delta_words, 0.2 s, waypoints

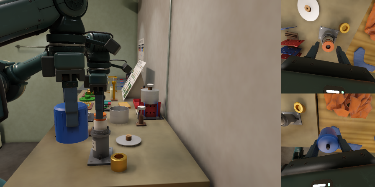R -135 126 402, 0 100 0, 37 0 -93, 61. L -121 187 634, 0 100 0, 11 0 -99, 56. Base. Camera 1181, 0 20 98, 100 -2 0

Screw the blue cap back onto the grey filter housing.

R right 1 up 2 away 8 ccw 2 close 9 L left 6 up 24 away 13 B500500500
